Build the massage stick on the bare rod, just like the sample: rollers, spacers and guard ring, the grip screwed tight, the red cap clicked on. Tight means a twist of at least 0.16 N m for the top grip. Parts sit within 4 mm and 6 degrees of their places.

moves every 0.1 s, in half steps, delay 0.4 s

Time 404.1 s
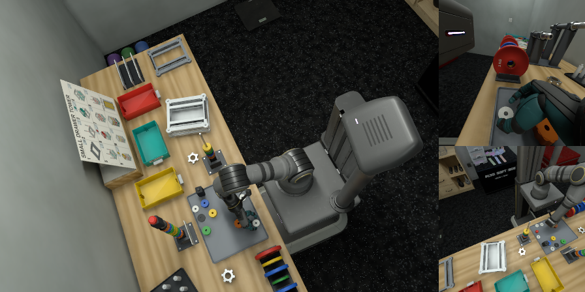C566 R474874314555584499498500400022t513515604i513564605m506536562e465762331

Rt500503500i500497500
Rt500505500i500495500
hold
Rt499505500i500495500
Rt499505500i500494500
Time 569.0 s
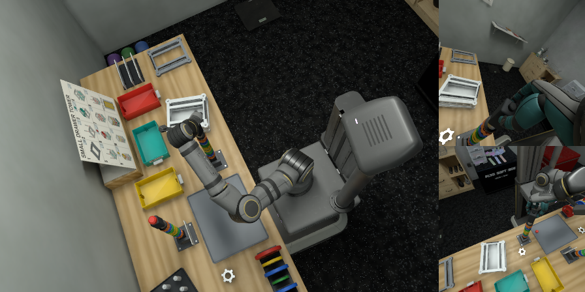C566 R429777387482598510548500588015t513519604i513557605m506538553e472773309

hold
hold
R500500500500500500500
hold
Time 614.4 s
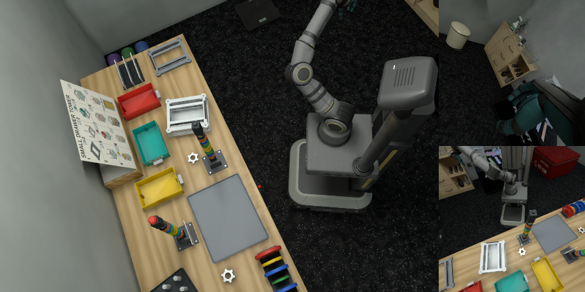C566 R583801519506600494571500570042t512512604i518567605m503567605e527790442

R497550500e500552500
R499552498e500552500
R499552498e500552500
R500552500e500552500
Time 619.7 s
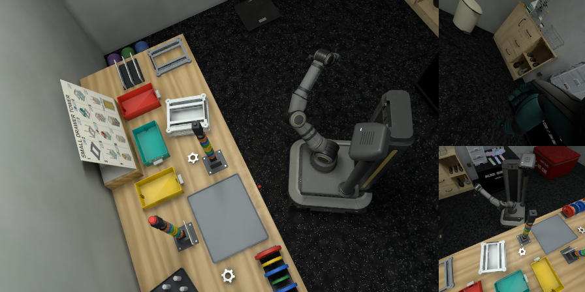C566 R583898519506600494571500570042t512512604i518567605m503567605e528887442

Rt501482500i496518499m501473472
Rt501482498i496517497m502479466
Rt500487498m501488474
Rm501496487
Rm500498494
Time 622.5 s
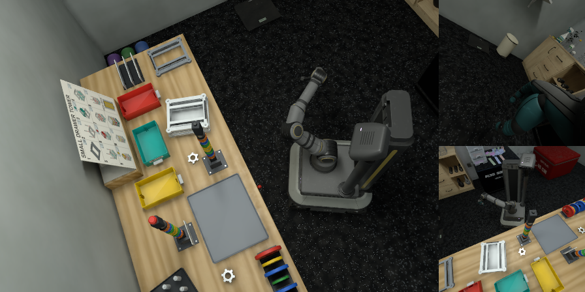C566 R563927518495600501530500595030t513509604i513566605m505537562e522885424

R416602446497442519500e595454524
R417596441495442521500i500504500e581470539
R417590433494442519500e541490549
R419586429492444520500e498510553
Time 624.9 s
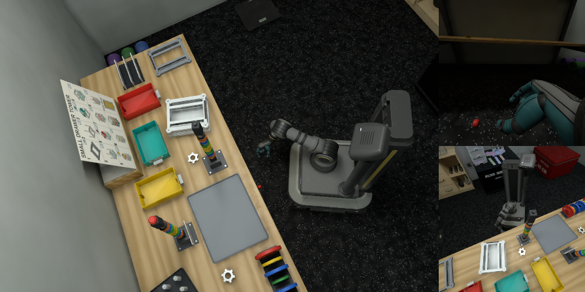C566 R484999441496575434400501507026t513513604i513566605m505537563e511909438

R483608434494486499500e495610479
R493596449
R500582461
R502558474
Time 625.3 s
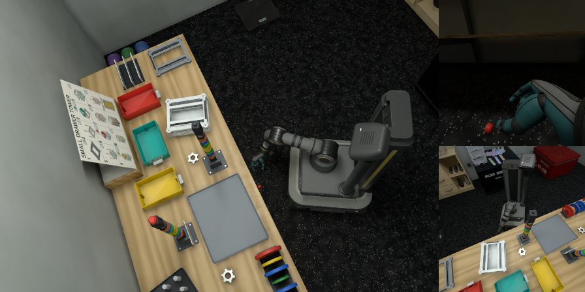C566 R474999423510569429401500486026t513513604i513566605m505537563e506925436

R505538482
R503520491
hold
hold
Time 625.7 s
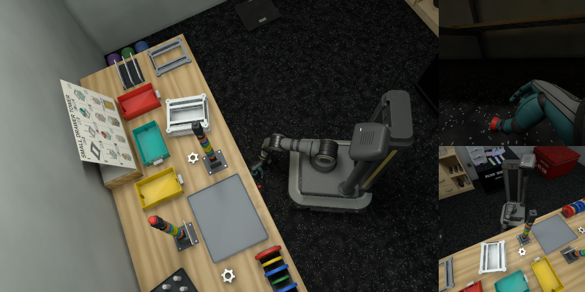C566 R472999414514568428402501481026t513513604i513566605m505537563e506942433

hold
R499510496
R499522491
R500538483
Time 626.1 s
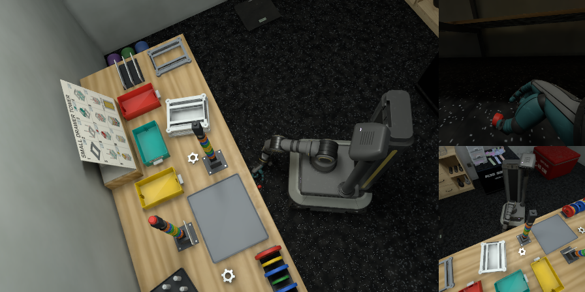C566 R473999413514568428402500482026t513513604i513566605m505537563e507946432

R501548477501500502500
R502550472
R504546471
R503534476
R503522483
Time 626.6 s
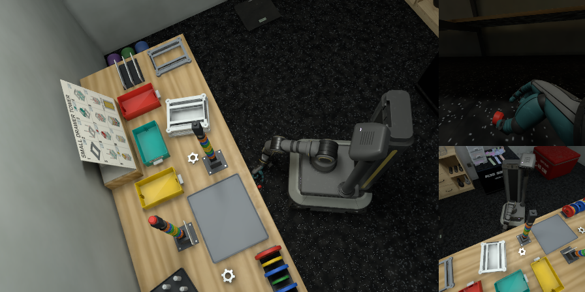C566 R473999411514568428402500482026t513513604i513566605m505537563e508949432

hold
hold
hold
hold
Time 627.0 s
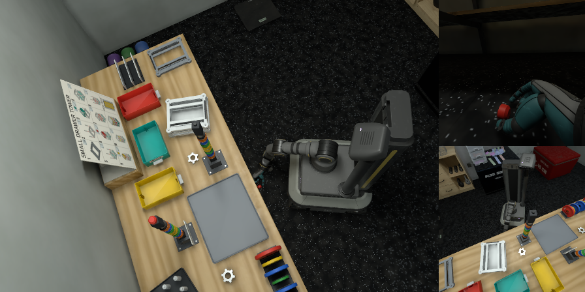C566 R473999407513568428402500481026t513513604i513566605m505537563e510957431

R500500500t500506500i500495500
R502500499t500512500i500489500
Rt500512500i500488500
Rt500501500i500498500
Rt501505499i501494499m500500499
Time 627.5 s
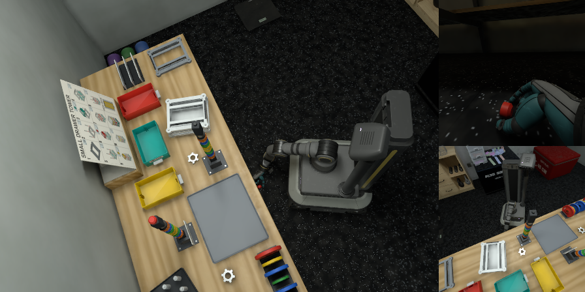C566 R473999405513568428402500482026t513513604i513566605m505537563e510958430

Rt501511497i502490497m500500497
Rt501514496i501487496
Rm500500497
Ri501488497m500500497
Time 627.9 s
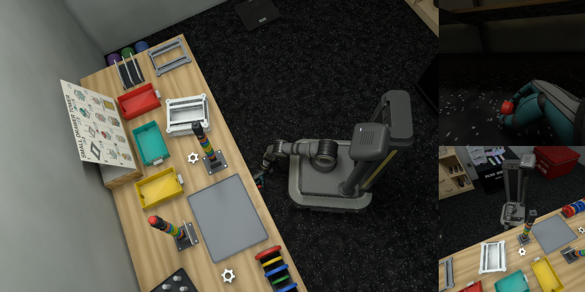C566 R474999405513569428402500482013t513522605i513558606m505537563e510958430

Rt501512497
Rm500500497
hold
hold
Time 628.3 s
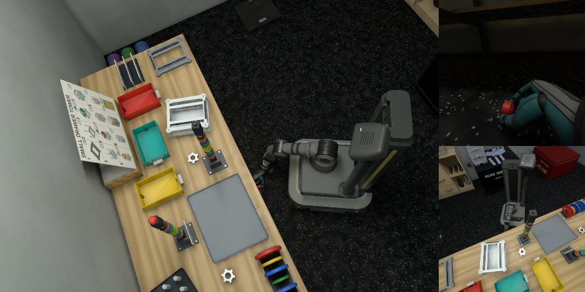C566 R474999405513569428402500482010t513523604i513556605m505537560e510958430

R499484498i502489497m500500498
R500466500t501511497m500500498
R501438502i501490497m500500498e474434494
R503416505503500500500t501510497m500501498
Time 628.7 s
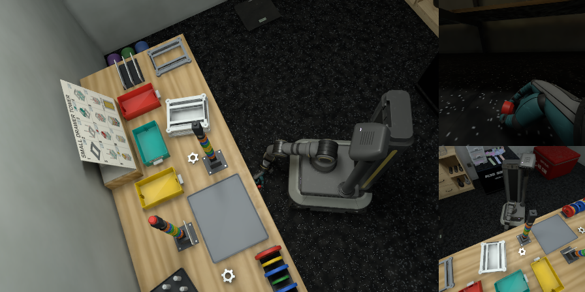C566 R474999405513569428402500482010t513523604i513556605m505537556e510958430

R508394509508500501500
R513378515514502502500t501510498
R519370521518502502500
R522366524521502502500
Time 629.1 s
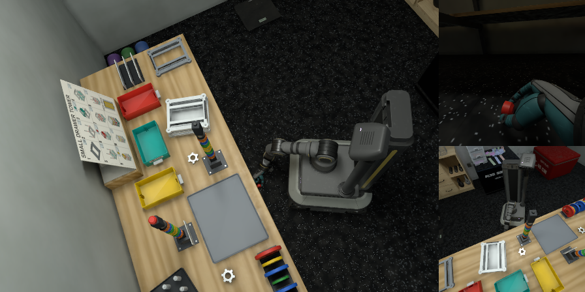C566 R474999405513569429402500482010t513523604i513556605m505537554e508953430

R523366526522502504500e518346473
R522366528525502504500e533350467
R519366531525504504500e548354464
R518366529525504504500
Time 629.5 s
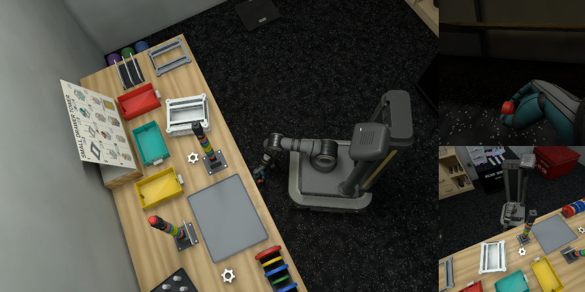C566 R476999408511575435401500484011t513523604i513556605m505538553e504930429

R516366530527504503500
R514366531527502503500
R510366532528504502500
R508368533528504502500
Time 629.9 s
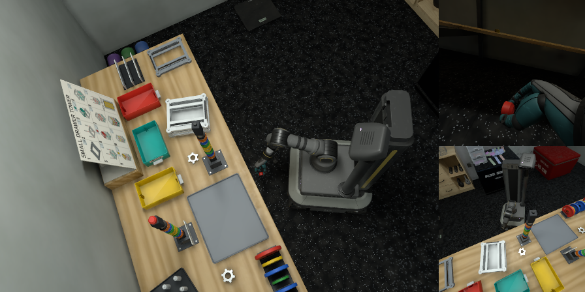C566 R479999413508583445401500485011t513523604i513556605m505538553e508904424

R504368534529504504500
R502368535531504503500
R499368537531504503500
R495368538531504503500
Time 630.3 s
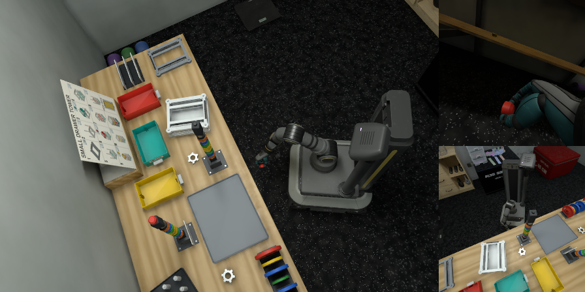C566 R482991419504592461401500488011t513523604i513556605m505538553e524882418

R490374538531506503500
R487382538531506503500
R485400535527506503500
R489418530524504503500
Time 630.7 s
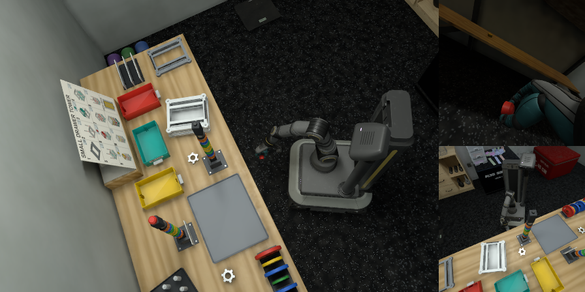C566 R482970425502597477400500490011t513523604i513556605m505538553e550867416

R492442520516502501500
R495462513510502500500t500510497i502491498
R497480507506502501500
hold
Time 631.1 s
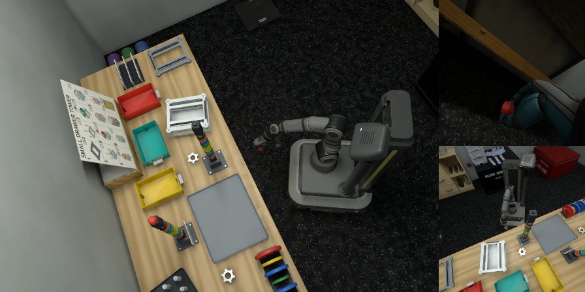C566 R481951431500600493400500493011t513523604i513556605m505538553e569865417

R500496503502500499500
R498500501
hold
hold
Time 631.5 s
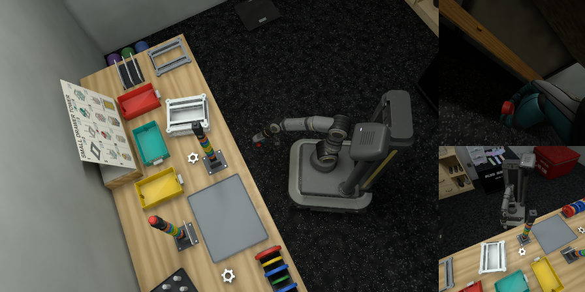C566 R480944434500600500400500494011t512523604i513556605m505538553e574865416

R500498500
R500492500e502494499
R500482500e502484499
R500472500e500470500
